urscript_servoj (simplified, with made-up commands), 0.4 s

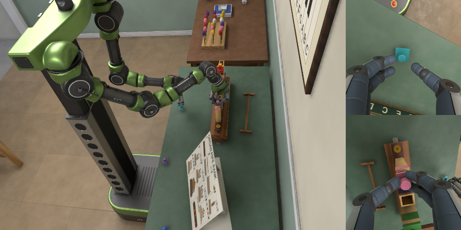R joints -37 33 69 -22 -77 -141, 592 122 279, -11 -1 -99, -99 5 11, 7, tips 0 -13 145, 12 11 146, -12 13 146. L joints 3 -15 97 -38 -94 -71, 327 301 80, 0 0 -100, -35 94 0, 26, tips 0 22 146, 12 -21 146, -12 -21 147. Torso joints 782. Base. Camera 695 -962 1481, -21 62 -76, 98 16 -14
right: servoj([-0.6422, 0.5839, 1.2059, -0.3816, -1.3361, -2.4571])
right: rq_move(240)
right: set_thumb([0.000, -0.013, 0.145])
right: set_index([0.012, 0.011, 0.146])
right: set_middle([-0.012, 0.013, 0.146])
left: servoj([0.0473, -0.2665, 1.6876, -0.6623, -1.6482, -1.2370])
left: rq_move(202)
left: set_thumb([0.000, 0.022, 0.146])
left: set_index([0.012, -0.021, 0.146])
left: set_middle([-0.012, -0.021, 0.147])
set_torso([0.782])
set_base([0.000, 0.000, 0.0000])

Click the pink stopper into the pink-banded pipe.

right: servoj([-0.6432, 0.5803, 1.2074, -0.3835, -1.3342, -2.4550])
right: rq_move(255)
right: set_thumb([0.000, -0.005, 0.142])
right: set_index([0.012, 0.004, 0.143])
right: set_middle([-0.012, 0.006, 0.143])
left: servoj([0.0473, -0.2671, 1.6891, -0.6623, -1.6486, -1.2372])
left: set_thumb([0.000, 0.023, 0.146])
left: set_index([0.012, -0.021, 0.147])
set_base([0.000, 0.000, -0.0001])
